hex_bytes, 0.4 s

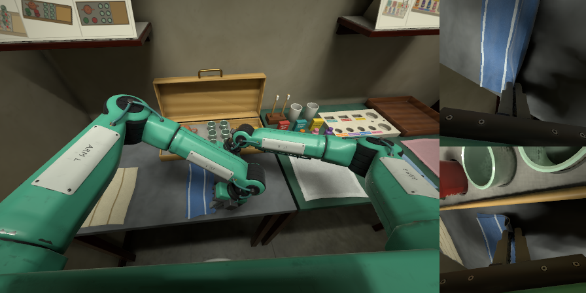R -30 603 423, -57 82 -3, 82 57 5, 8. L -23 602 244, -57 82 -4, 82 58 5, 3. Base. Head -3 49. Camera 624, 0 75 66, 100 0 0

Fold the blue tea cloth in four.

7FE7E77EB800800800CF47FE7FE7F3800800800D01800800800800800
